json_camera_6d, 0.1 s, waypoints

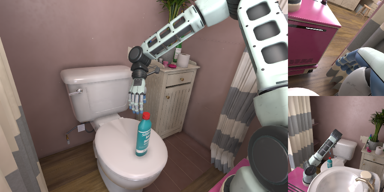R -7 42 627, 10 93 36, -19 37 -91, 81, tips 13 -10 104, 18 88 104, 3 89 105, -11 88 103, -24 85 87. Camera 603, 9 -90 -43
{"arm": {"position": [-0.007, 0.042, 0.627], "rotation": [0.978, -0.021, -0.208, -0.185, 0.375, -0.908], "gripper": 0.081, "thumb": [0.013, -0.010, 0.104], "index": [0.018, 0.088, 0.104], "middle": [0.003, 0.089, 0.105], "ring": [-0.011, 0.088, 0.103], "little": [-0.024, 0.085, 0.087]}}

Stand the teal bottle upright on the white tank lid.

{"arm": {"position": [-0.018, 0.059, 0.613], "rotation": [0.974, -0.206, -0.093, 0.017, 0.477, -0.879], "gripper": 0.081, "thumb": [0.013, -0.010, 0.104], "index": [0.018, 0.089, 0.104], "middle": [0.003, 0.090, 0.105], "ring": [-0.011, 0.090, 0.102], "little": [-0.023, 0.088, 0.086]}}
